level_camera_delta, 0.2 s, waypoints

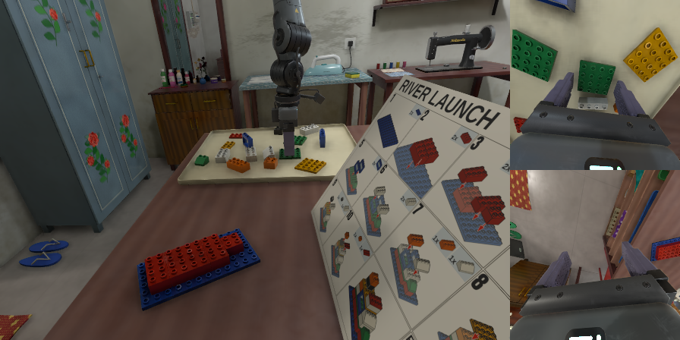R -484 138 384, 0 100 0, 94 0 35, 94. L 75 317 777, 0 100 0, -11 0 -99, 75. Base. Camera 351, -4 45 89, 100 9 0

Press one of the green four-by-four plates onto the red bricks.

R500500500 L501513500500499500500 B500500500
